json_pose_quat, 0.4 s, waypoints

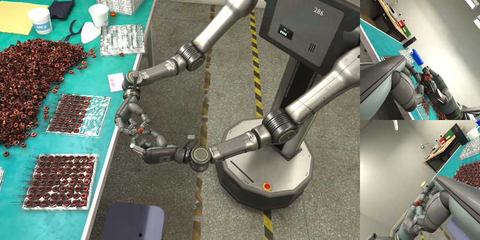R 800 -118 981, -1 99 -14, 100 1 0, 8, tips 20 36 128, 22 71 130, 7 53 77, -12 50 68, -26 49 62. L 798 -138 952, 3 -100 5, -100 -3 0, 3, tips 21 -40 127, 22 -68 129, 8 -52 80, -11 -49 72, -26 -48 65. Camera 1138 494 1875, -42 -49 -77, -78 63 2
{"right": {"position": [0.800, -0.118, 0.981], "rotation": [0.465, -0.532, -0.535, -0.462], "gripper": 0.008, "thumb": [0.020, 0.036, 0.128], "index": [0.022, 0.071, 0.130], "middle": [0.007, 0.053, 0.077], "ring": [-0.012, 0.050, 0.068], "little": [-0.026, 0.049, 0.062]}, "left": {"position": [0.798, -0.138, 0.952], "rotation": [0.506, 0.493, -0.480, 0.519], "gripper": 0.003, "thumb": [0.021, -0.040, 0.127], "index": [0.022, -0.068, 0.129], "middle": [0.008, -0.052, 0.080], "ring": [-0.011, -0.049, 0.072], "little": [-0.026, -0.048, 0.065]}}

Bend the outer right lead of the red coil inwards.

{"right": {"position": [0.799, -0.117, 0.981], "rotation": [0.465, -0.533, -0.535, -0.461], "gripper": 0.000, "thumb": [0.021, 0.041, 0.127], "index": [0.023, 0.066, 0.128], "little": [-0.025, 0.049, 0.062]}, "left": {"gripper": 0.001, "thumb": [0.021, -0.041, 0.127], "index": [0.022, -0.067, 0.129], "middle": [0.007, -0.052, 0.081], "little": [-0.025, -0.047, 0.065]}}
